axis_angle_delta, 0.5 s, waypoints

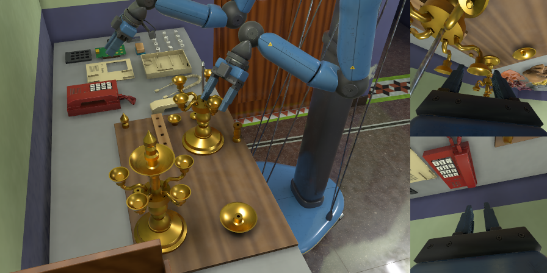R 675 -215 267, 66 0 -76, 0 100 0, 26. L 403 151 249, 58 30 -76, -50 87 -4, 64. Base. Camera 689 1064 955, -20 -72 -66, -96 27 0

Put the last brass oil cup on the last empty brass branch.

right position: -10.8 9.3 -11.3; rotation: 0.01 -0.01 1.00 18.1; gripper: 7.6
left position: 6.9 7.0 13.2; rotation: 0.52 -0.77 -0.36 7.4
base: 0.0 0.0 0.0
